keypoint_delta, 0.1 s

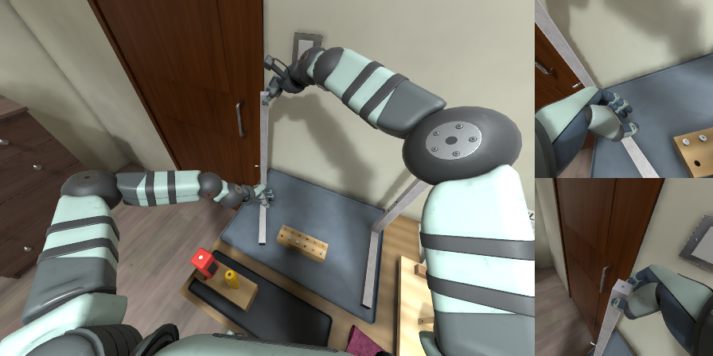R -8 247 548, -58 80 11, 4 -11 99, 7, tips 12 29 103, 12 61 104, 5 38 53, -8 36 47. L 8 558 380, 47 88 -9, -19 1 -98, 18, tips 13 -24 104, 20 -55 105, 5 -55 105, -8 -34 55. Base. Head 6 48. Camera 699, 0 74 67, 100 0 0

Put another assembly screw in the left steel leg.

R500502500501498509500500494t502533481i513447460m500500500r500500500 L558493466442522503450521510t500499500i500500500m500500500r500500500 B500500500
